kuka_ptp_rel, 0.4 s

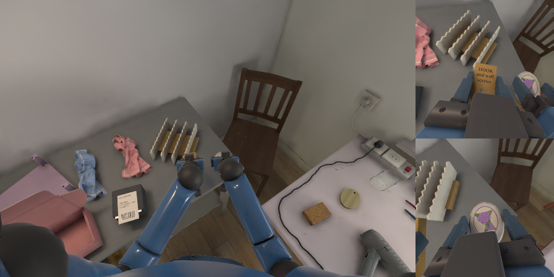R joints -29 3 97 -14 -61 21, 548 -12 121, 63 11 -77, 17 -98 0, 80. L joints -25 -8 114 -26 -72 38, 502 120 161, 65 15 -74, 22 -97 0, 51. Torso joints 775. Base. Camera 104 7 891, 58 6 -81, 11 -99 0

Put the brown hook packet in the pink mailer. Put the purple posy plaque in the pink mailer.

R: PTP_REL {A1 -0.01, A2 -0.03, A3 0.08, A4 0.13, A5 -0.05, A6 0.00}
R: GRIP(79.0)
L: PTP_REL {A1 0.01, A2 -0.08, A3 0.15, A4 0.02, A5 -0.02, A6 -0.02}
L: GRIP(49.1)
SET_base({forward -18.4, left 25.5, turn_left 2.25})
